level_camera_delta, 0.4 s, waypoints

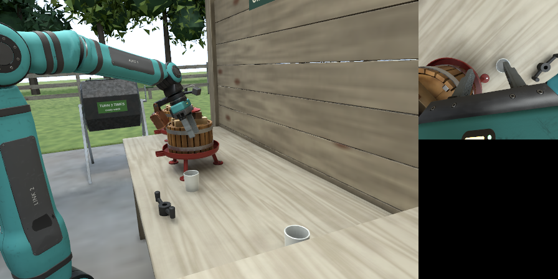R -71 245 1018, 37 93 -6, -16 0 -99, 64. Camera 457, -1 26 96, 100 5 0

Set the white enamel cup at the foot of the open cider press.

R486601458499492494500
